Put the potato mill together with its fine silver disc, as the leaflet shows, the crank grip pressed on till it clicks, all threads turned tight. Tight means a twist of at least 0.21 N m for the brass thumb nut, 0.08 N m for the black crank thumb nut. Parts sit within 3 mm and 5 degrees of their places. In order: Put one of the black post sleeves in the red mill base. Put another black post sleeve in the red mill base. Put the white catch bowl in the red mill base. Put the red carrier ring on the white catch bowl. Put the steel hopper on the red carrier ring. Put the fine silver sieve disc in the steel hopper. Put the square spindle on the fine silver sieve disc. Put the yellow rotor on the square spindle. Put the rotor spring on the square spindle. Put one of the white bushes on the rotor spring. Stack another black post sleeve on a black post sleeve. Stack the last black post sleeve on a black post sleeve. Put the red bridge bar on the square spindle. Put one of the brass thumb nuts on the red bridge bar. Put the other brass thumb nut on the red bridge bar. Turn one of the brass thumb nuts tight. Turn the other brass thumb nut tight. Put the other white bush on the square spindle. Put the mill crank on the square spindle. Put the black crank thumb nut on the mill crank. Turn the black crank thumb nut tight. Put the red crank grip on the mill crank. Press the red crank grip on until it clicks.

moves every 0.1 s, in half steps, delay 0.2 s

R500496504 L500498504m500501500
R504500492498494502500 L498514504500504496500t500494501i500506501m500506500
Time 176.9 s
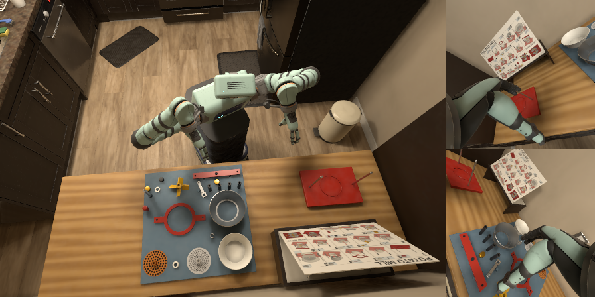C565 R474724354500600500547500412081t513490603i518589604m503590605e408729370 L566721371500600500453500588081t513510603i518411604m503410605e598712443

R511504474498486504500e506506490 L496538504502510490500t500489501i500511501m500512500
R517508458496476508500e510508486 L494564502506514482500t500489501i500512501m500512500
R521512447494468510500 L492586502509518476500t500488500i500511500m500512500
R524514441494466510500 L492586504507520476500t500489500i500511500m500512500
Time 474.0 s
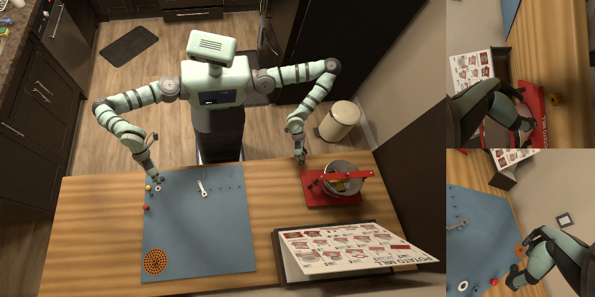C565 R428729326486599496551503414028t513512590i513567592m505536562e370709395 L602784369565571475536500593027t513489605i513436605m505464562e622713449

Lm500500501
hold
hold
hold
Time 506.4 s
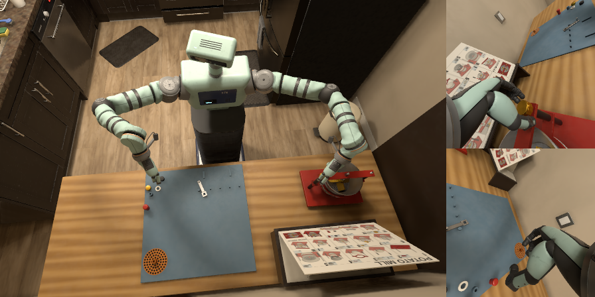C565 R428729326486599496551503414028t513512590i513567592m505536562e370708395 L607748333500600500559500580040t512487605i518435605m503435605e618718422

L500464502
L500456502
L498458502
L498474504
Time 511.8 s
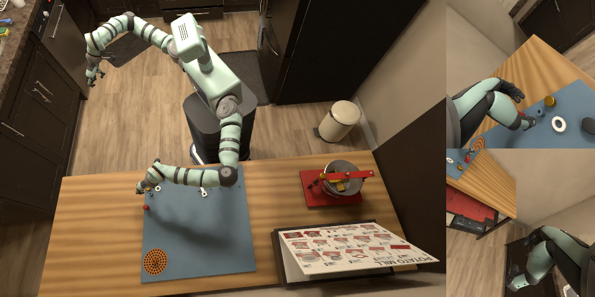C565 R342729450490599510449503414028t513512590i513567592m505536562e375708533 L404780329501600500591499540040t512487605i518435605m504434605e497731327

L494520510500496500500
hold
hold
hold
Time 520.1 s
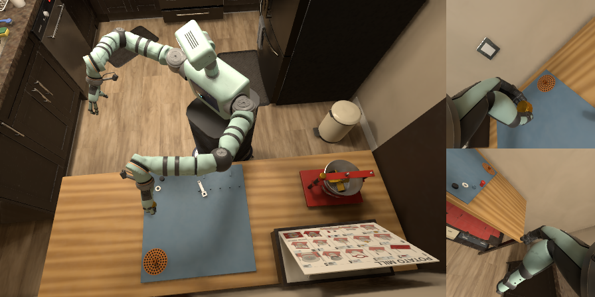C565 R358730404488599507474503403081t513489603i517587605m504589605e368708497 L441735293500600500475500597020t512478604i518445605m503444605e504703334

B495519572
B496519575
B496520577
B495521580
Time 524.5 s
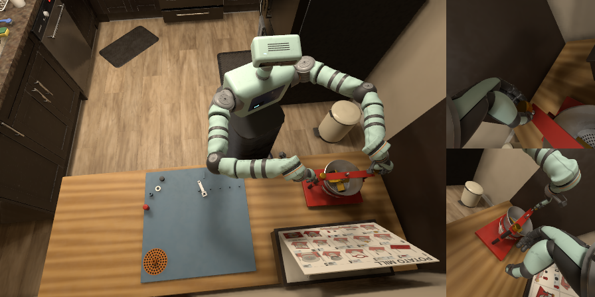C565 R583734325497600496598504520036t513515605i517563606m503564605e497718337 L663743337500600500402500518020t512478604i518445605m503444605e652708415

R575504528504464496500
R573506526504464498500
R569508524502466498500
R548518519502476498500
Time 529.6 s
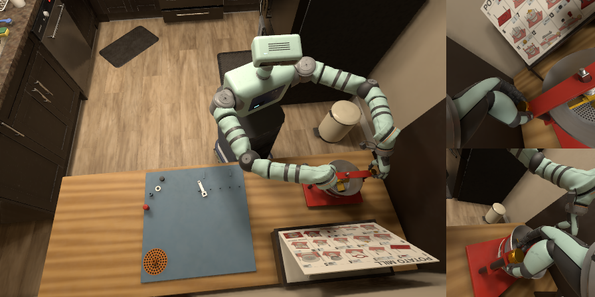C565 R607748333500600500582500557035t513516604i517563605m503563605e525726343 L663748337500600500481500598019t514478604i518446605m504445605e666722431

R496498502
hold
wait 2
L496496500
hold
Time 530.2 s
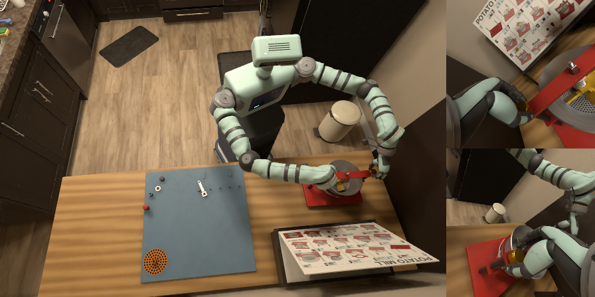C565 R607748333500600500582500557035t513516604i517563605m503563605e524726343 L662748337500600500485500599019t514478604i518447605m504445605e666722432

hold
R496496502500502500500t500505500i500496500m500495500 L496498502500538500500t500495499i500503499m500502499
R496496502500504500500 L496498504502578500500t501500500i500500501m500501500
R498498500500504500500t500505500i500496500m500495500 L496498504500590500500t500501500i500499500m500499500
R498498500500506500500t500503500i500496500m500496500 L496496504500590500500
R498498502500512500500t501510498i500494499m500497499 L498496504500592500500
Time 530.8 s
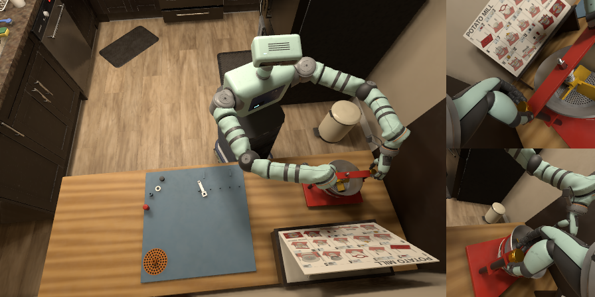C565 R607748333500600500583500555028t513519604i517560605m504559605e524726342 L662748337500600501522499598021t515479605i518446606m504444605e664726428

R496498504500526500500t502526490i500484495m500493497 L498496502500586500500
R498496502500560500500t504533486i500481493m500491496 L496498502498552498500
R498496502500592500500t504530487i499483494 L494498504500518498500t498497500m500501500
R500496504500604500500t503529488i498482494m500490497 Lt498496499
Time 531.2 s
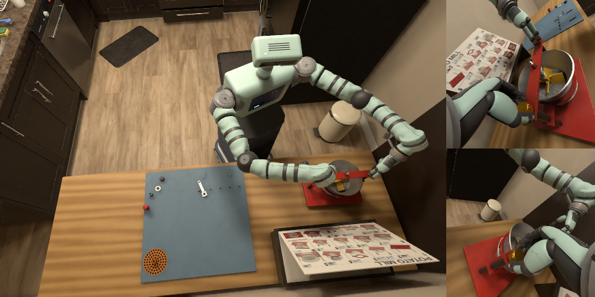C565 R607748333499600500592501540020t513523604i518555604m503556604e519726340 L662748337499600500576501565025t515482605i518445605m504444605e655723415

R502496502500608500500t503524491i498485495m501491498 Lt498495499
R502496502500608500500t502518494i499489497m501494499 Lt499495499
R500498500500610498500t502514496i500493498m501496499 Lt499495499
R500498500500610498500t502510498i500495499m500497499 Lt499495499
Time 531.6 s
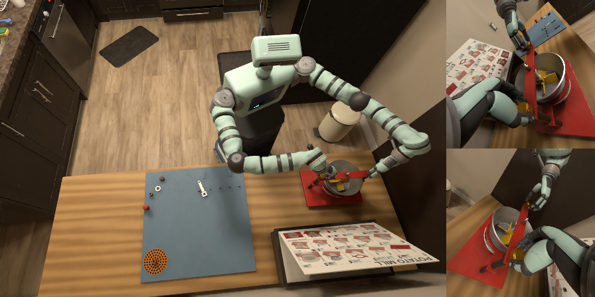C565 R608748333499600500589501454019t512523604i518555605m503555605e514716340 L662748338500600500578500563023t514481605i518445605m504444605e654722414

R500498500500610500500t501507498i500497499m500498499
R500498498500610500500t501505499i499498500m500499500 Lt499494499
R498498498500602500500t501504499i499499500
R498496500498564502500t502503500i499500500 Li500501500
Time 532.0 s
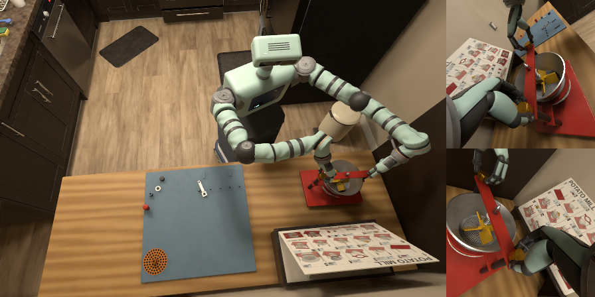C565 R608748333500600501535500406021t512522604i518555605m503556605e526702347 L662748338500600500578500563023t514480604i518445605m504444605e654722414

R496496500498522502500i500501500m500499500 Lt499494499
R494496500500504500500t501502500
Rt501502500
Rt500501500 Lt499497499i500499500m500498500
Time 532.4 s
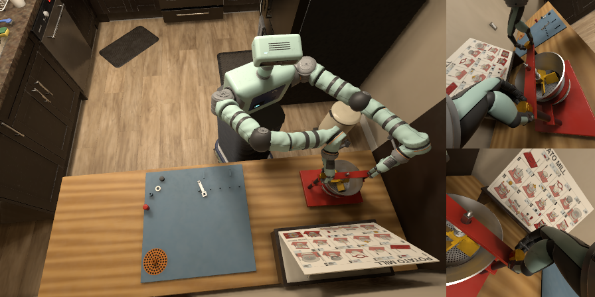C565 R608748333500600499497499400022t513522605i518556605m503556605e533698353 L662748338500600500578500563022t514480605i518445605m504444605e654722414

R498498502500498500500t500501500m500500499 L496496502500498500500t498501499i500492499m500494499
R498498502500494500500t499500500m500501500 L496496502500494500500t498502499i500491499m500493499
R496498502500486500500t500499500i500501500m500502500 L496496502500486500500i500493500m500496500
R496498502500472500500t500498500i500502500m500502500 L496498502500472500500t498501500i500498501
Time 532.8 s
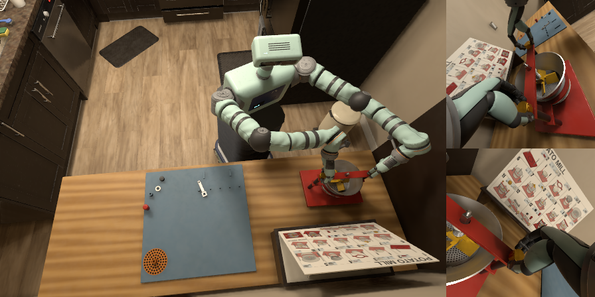C565 R608748333500600499498499400023t513521605i518557605m503557605e533698352 L662748338500600500577500564027t513481604i518441605m504440605e654722415

R498498502502440500500t500497500i500503500m500503500 L494498502500442500500t500502501
R498496502502410500500t500495500i500505500m500505500 L494496502500414498500i500501500m499500500
R494496502500398498500t500497500m500504500 L494496502500402498500
R494496502500396498500 L494496502498400500500t501500500
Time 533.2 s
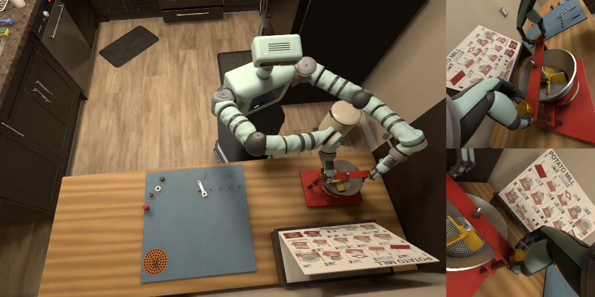C565 R609748333499600500541501409029t513518605i518560605m503560605e524705345 L662748337501600501543499590033t512484605i518437606m504438605e663726425

R494498500500396500500 L494496500498400502500
R496498500502396500500 L498498500498400502500
R498498498502394498500t499500500 L500498500500398500500
R498498498502396498500 L500496500500398500500
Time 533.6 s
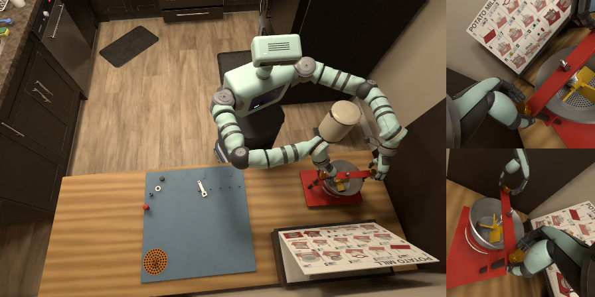C565 R608748333499600499590501456033t513517605i518562605m503563605e514718339 L662748337500600501478499598033t512484605i518438605m503438605e666720431

R496498498500396498500 L500494500500398500500
R496498500500396498500 L500496500500398500500
R498498502500394500500 L498496502500398498500
R498498504498402500500 L498496504502398498500
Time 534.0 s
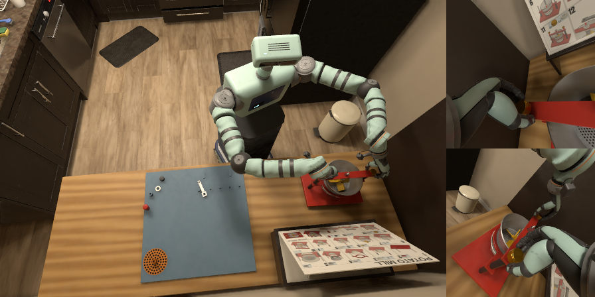C565 R607748333500600501591500543034t512516605i518562605m503563605e521725341 L663748337499600500411499546033t513484605i518438605m503438605e658713421

R498498504498440498500 L500494506502400500500
R498496504498478500500 L498494506500406500500
L494494504500440498500
L492494504
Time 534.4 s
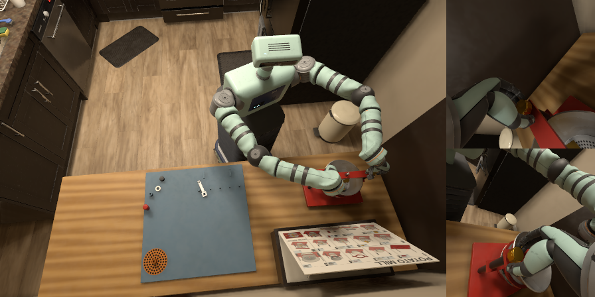C565 R608748333501600501561499579034t512516605i518562605m503563605e535722348 L663748337499600500402499481033t513484605i518438605m503438605e642708407

hold
hold
hold
hold
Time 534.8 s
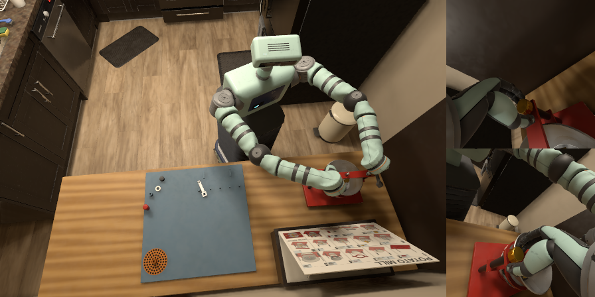C565 R608748333500600500561500580034t512516605i518562605m503563605e535722348 L663748337500600500406500465033t513484605i518438605m503438605e639708404

L498498504
hold
L498498506
hold
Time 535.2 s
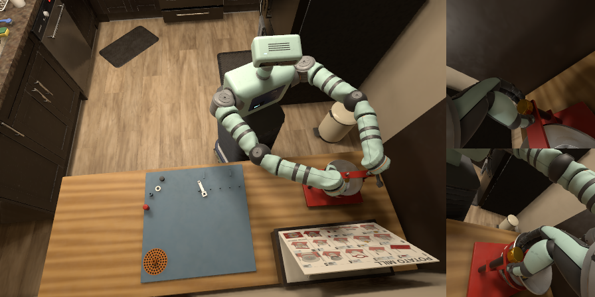C565 R608748332500600500561500579034t512516605i518562605m503563605e535722348 L663748337500600500406500465033t513484605i518438605m503438605e639708405

L498498504
hold
R496498504500502500500t500506500i500495500m500495500 Lt500495500i500505500m500504500
R496498504500504500500 L496496504500502500500
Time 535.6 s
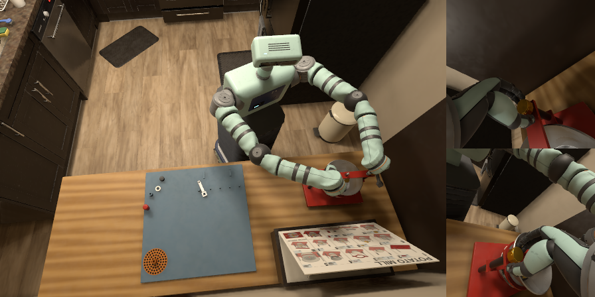C565 R608748333500600500561500579034t512516605i518562605m503563605e535722348 L663748337500600500406500465033t513484605i518438605m503438605e639708405

R496496502500510500500i500495500m500495500 L496496504500510500500t500495500i500505500m500504500
R498496502500518500500t501506498m500499499 L498496504500520500500t500496499m500501500
R498498504500542500500t502517494i500489497m500496498 L498496504500542500500t502482495i500512497m501505499
R496498502500576500500t502521493i499487496m500495498 L498498504500572500500t502477492i499515495m501507498
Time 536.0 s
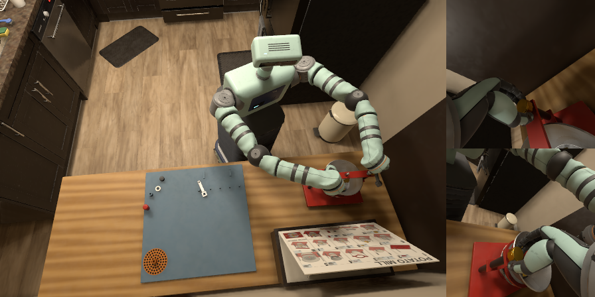C565 R608748332500600500567500574024t512521605i518559606m503558605e532723346 L663748337500600500404500472024t513479605i518442605m503442605e642708406

R496496504500598500500t502516495i499489497m500497499 L498496506500594502500t502476491i499516494
R498496506500602498500t504517495i499487496m500497500 L500496506498602502500m500506498
R500496504500604498500t505518494 L500496504498602502500t502477491i500518494m500508497e558530564
R500496504500604498500t506520494i499485496m500496499 L500496502500600500500t502478492i500517495m500507498
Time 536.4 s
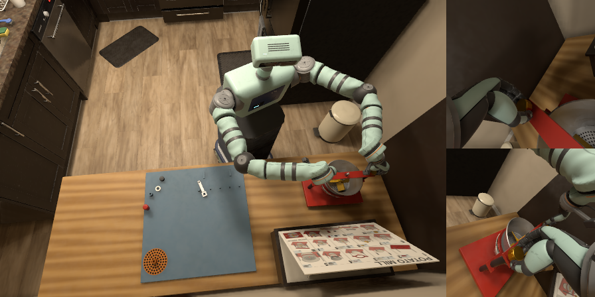C565 R607749332499600500600501506019t510524604i518557605m503554604e516724340 L663748337500600500411500545019t513475604i517443605m504444604e657712420

R500496504500604498500t506518494i499488496m500497499 L500496502500602500500t501481494i500514496m500506498
R500496504500604500500t506514497i499491498m500499500 L500496502498602502500t501488497i499509498m500503500
R500496504500604500500t506510498i500494498m500501500 L500496500498602502500t501492498i499506498m500501499
R500496502500604500500t506507499i500495499 L500496500500600500500t501493499i499505499m500501500
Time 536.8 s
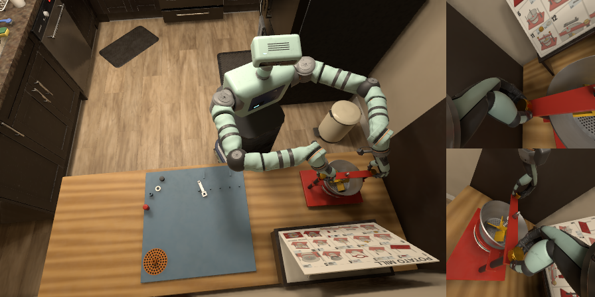C565 R607748333500600500575500433019t510524604i518557605m503554604e514712340 L663748338500600500468500595020t513477604i518443605m503444605e666719431

R500496502500606500500t506506499i500496499m500502500 L500496500500600500500t500494499i500504499
R500496502500606502500t504504499i499497499 L500496500500602500500t499495499i500503499m500499500
R500494500498582502500i499498500 L498496500500598500500t499496499
R498494500498538502500t502503500m500501501 L496496500500590500500t499498499i500502500
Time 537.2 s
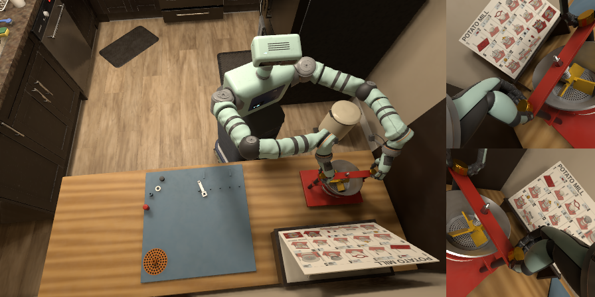C565 R607749333500600501507501400021t512523604i518557605m503556604e528699349 L664748338500600500542500591021t514477605i518443605m503444605e664725428

Rt503507499i500497500m501500501 L494496500500578498500
R494496500500502500500t503509498i500495499m501499500 L492496500500548498500t499495499i500506499m500501500
Rt502508498i500496499 Lt499490498i499508498m500502500
Rt501506499i500498500 L496498506500502498500t500486496i499508497m500503499
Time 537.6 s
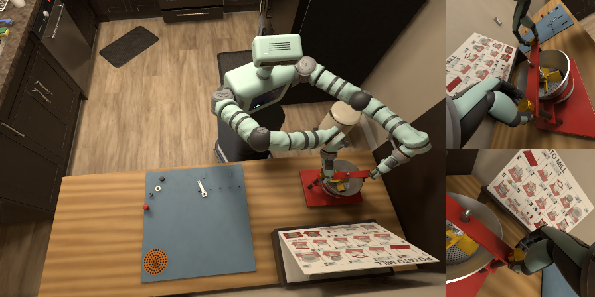C565 R607748333501600500497500400021t513522605i518556605m504556605e532697353 L663748337499600500578501563023t513479605i518444605m503443605e653721413

Rt501505499m500501500 Lt500487496i500506498
R498496500t501504499i500499499 Lt501492498i500505499m501500500
Rt501503499 L494496502t501495499m500499500
Lt501494499
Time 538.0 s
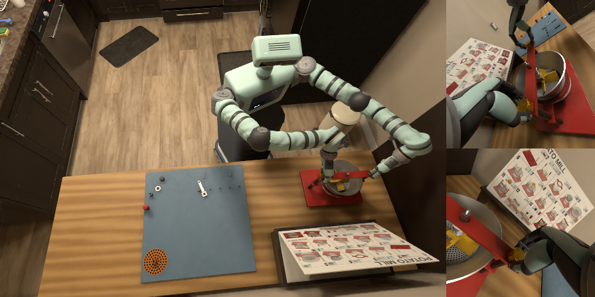C565 R607748333500600500497500400022t513522605i518557606m504557605e533697353 L664748337499600500578501563020t512477604i518443605m503445604e653721413

R498496500500498500500t501502500i500499500 Lt500496499i500503499
Rt500501500i500500501 L494496504500498498500t500499500i500499500m500501500
R496496500500492500500t500499500i500501501m500501500 L494496504500490500500t500500499i500498500m500499500
R496496502500480500500t500499500i500502500m500502500 L496498504500480500500t500501500i500498500
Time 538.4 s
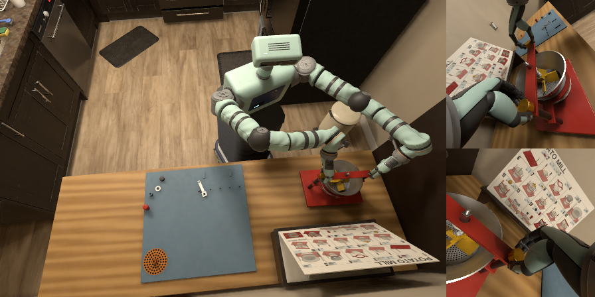C565 R608748333500600500499500400024t512521605i518557606m504557605e533697353 L663748337500600500577500564022t512479604i518443605m503445604e653721413

R496498502500456500500t500498500i500503500m500503500 L496496502500458500500t500501500i500497500m500497500
R496498502500424500500t500498500i500504500m500504500 L496496502500426500500t500502500i500497500m500497500
R496498502500404500500t500496500i500504500 L496496504500406500500t500503500m500497500
R494496500500396500500 L494496504500400500500
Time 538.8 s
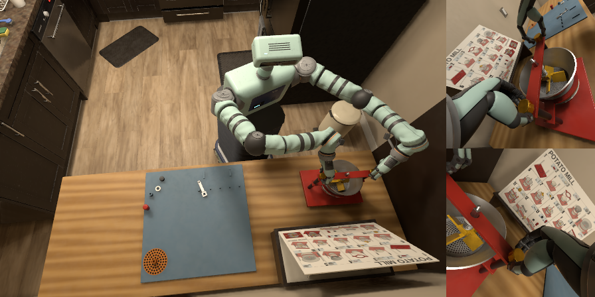C565 R608748333499600500541500409029t512519605i518561606m504560605e525702347 L664748337500600501543499590027t512480604i518439605m503442604e661725423

R494496500502394498500m500501501 L494498504500400500500i500499500m500498500
R496498500502396498500 L496498502498400500500t501502500m500498501
R498498500500396500500m500501500 L498496500498398500500m500498501
R500498500500396500500 L498496502500398500500
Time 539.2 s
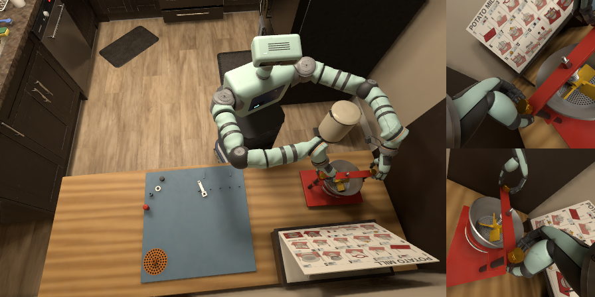C565 R607748333499600500594501465034t512516605i518563606m504562606e513715339 L663748338500600501469500595031t512483604i518438605m503439605e666721432

R500498500502396498500 L498496502500400500500
R498498500502394498500 L498496502500398500500
R498498502500394500500 L496496502500398500500
R498498504498396500500 L496494502500398498500m500499500
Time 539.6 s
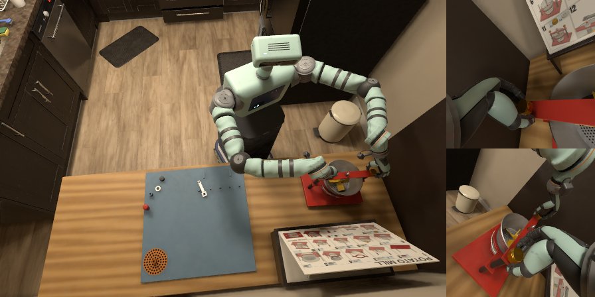C565 R607748332500600501594500534034t512516605i518563606m504562605e519724340 L663748338499600500416499554033t513483604i518438605m503438605e660713424

R498496506498420498500 L498494502502398498500
R498496506498462498500 L496494504502398500500
R496496504498490500500 L492494504500422500500
L490494502500464498500
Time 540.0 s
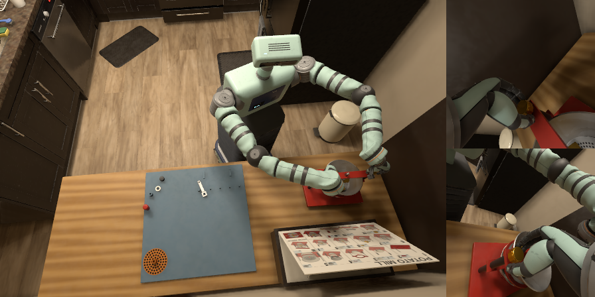C565 R608748333501600500561499579034t512516605i518563606m504562605e534722347 L664748337499600500402499480033t513483604i518438605m503437605e644708408

L494496504
R500498506
hold
hold
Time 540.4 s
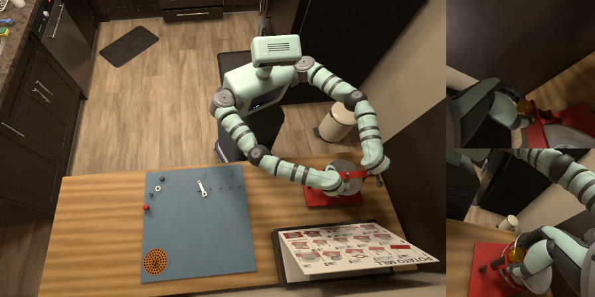C565 R607748333501600500561500579034t512516605i518563606m504562605e534722347 L663748337500600500406500465033t513484604i518438605m503437605e639708405

R496496502500502500500t500504500i500497500m500498500 Lt500498500i500503500m500503500
R496496502500506500500t500506500i500494500m500496500 L496496502500504500500t500495500i500505500m500505500
R496498502500514500500m500496500 L496496504500514500500i500505500
R496498502500528500500i500496500m500496500 L498498506500528500500t500496500m500504500
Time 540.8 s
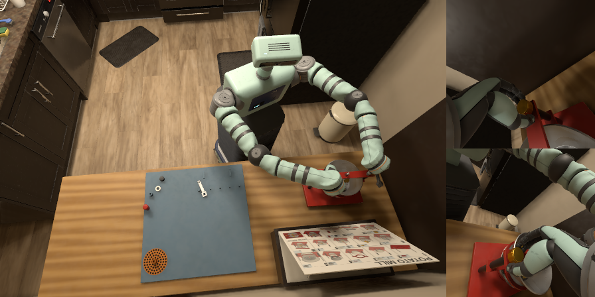C565 R607748333500600500564500577027t512520605i518559606m504560605e534722347 L663748337500600500405500467027t513481604i518441605m503441605e639708405

R496496502500560502500t501511497i500493498m500498499 L500498504500558502500t501491498i500507498m500503499
R496496502500590502500t502522492i499486495m500494498 L498498504500586502500t502477492i499516495m501507497
R496496502500602498500t502517494i499488496m500497498 L498496504500598500500t504467485i499522491m501510496e572522568
R498496504500604498500t503515495m500497499 L498494504500602500500t503469486
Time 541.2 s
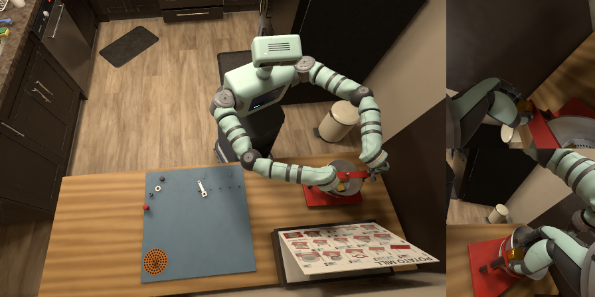C565 R607748332499600500594501535019t512525604i518557605m504556604e521724341 L663749337500600501401500517019t514476604i518444605m504445604e651709414

R498496504500604498500t503515495i499487496 L500494502498602502500t502471488i499522492m500510497
R498496502500604498500 L500494502498602502500t502476491i499519494m500508498
R498496502500604500500i499488497m500498500 L500494502500602502500t501482494i499514496m500505498
R498496502500604500500t503514496i499489497m500499500 L500496502500602502500t501487496i500510497m500503499
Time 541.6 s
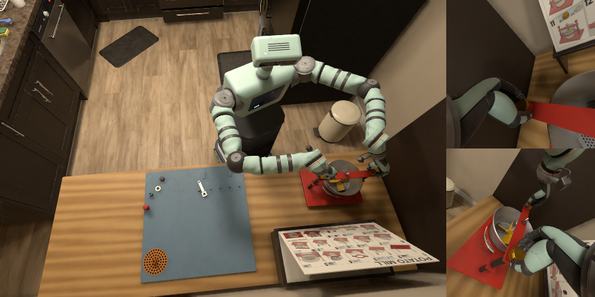C565 R607749333499600500591500458019t512525604i518557605m504556604e512716339 L663748338500600501441500581019t513476604i518444605m503445605e663716428

R498496502500606498500t503512496 L500496502498602502500t500491498i500508498m500502499
R498496500500606498500t503511497i500491498 L498494500498602500500t500494499i500506499m500501500
R498496500500606500500t502509498i500493498m500500499 L498496500500602500500t499496499i500505499m501500500
R498496500500598500500t502509498m500501500 L498496500500600502500t499497499i500504499
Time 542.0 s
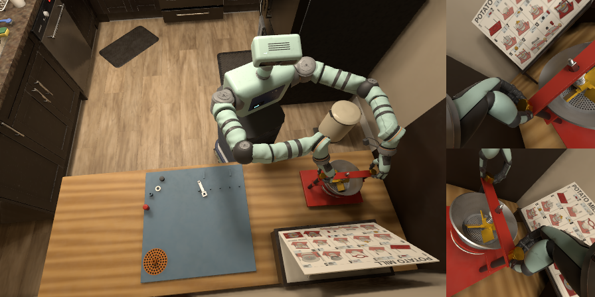C565 R607749333500600500543500410020t512524604i518557605m504556604e522702345 L663748338501600501505499600021t514477604i518443606m503445605e666723431

R498496500498560500500 L498496500498592502500t499498499i500504499
R496496500500522500500t503512496i499493498m500499500 L496496498498586500500t498499500i500503499
Rt504515496i499491498 L494496500500564498500t499500500m500499500
Rt504516496 L492496502500530498500t499497500i500506499m500501500
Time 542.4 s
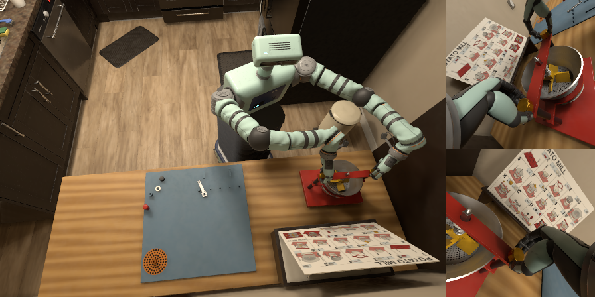C565 R607748333500600500497500400021t511523604i518556605m504556604e532696353 L664748337499600500573501568022t513478604i518443606m504444605e657723418

Rt504517495i499490498m500498500 Lt500494499
Rt503516495i499491497m500499500 Lt500491498i499506499
Rt502512497i500493498m500501500 Lt500493498i499505498
R496496500t502508498i500495498 Lt500496499i500504499
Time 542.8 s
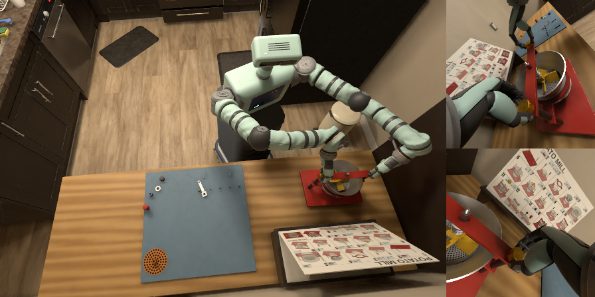C565 R607748333500600500497500400020t512523604i517556605m504555604e532696353 L664748337500600500578501562021t513478605i518443606m504445605e652721413

Rt502506499i500496499m500502501 Lt500497499
Rt502505499i500497499m500502501 L494496502t500498500i500503500m500499500
Rt502507498i499496499m500501500
Rt502508498
R498496500500500500500t502511497i499493498m500497499 L494496504t500498499i500502499
Rt502516496i500490498m500496500 Li500501499
Rt502514496i500491498m500497499 Lt500499500
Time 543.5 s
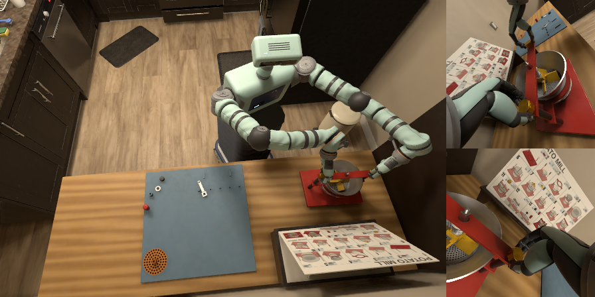C565 R607748333500600500497500400022t513523604i517557605m504557604e533696353 L663748337500600500578500563023t513480605i518444606m504444605e652721413

R496496500500498500500t501505499i500497499m500501500 L494496504500498500500i500501500
R496498500502494500500t501499500i500501500m500503500 L494496502500494500500t500500501i500500501
R496498500502486500500t500498500i500502500m500504500 L496496502500486500500t500501500i500499501m500498500
R496496502500472500500t500498500i500503500m500504500 L496496504500472500500t500502500i500498500m500497500
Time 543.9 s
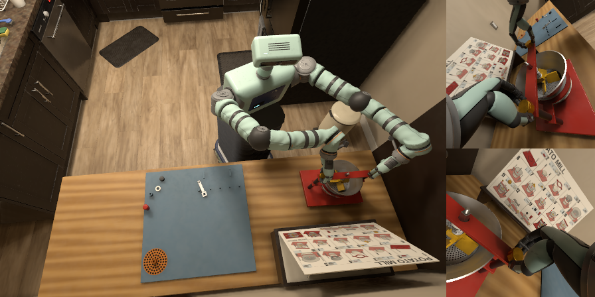C565 R607748333500600500499500400022t512522604i518557605m504556604e532696353 L663748337500600500577500564024t512481605i518443606m504444605e653721414

R496498502500440500500t500498500i500503500m500504500 L496496504500442498500t500502500i500497500m500497500
R496498502502410500500t500497500i500503500 L496496504500414498500t500504500i500494500m500495500
R496496502502398498500t500497500i500503500 L496496504500402500500t500502500i500495500e540492563
R496496500500396498500t500497500m500501501 L496496504498400502500i500497499
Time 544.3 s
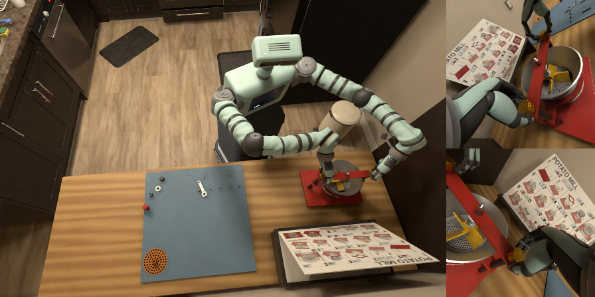C565 R607748333499600500541501409029t512519604i518560605m504561604e522702346 L663748337501600501543499590030t512483605i518440606m504440605e663725425

R496498498500396498500m500501501 L496498502498400502500
R498498500502394500500 L496498500500400500500
R498498500502394500500 L496496500500400500500
R498498500502396498500 L498496502498398500500
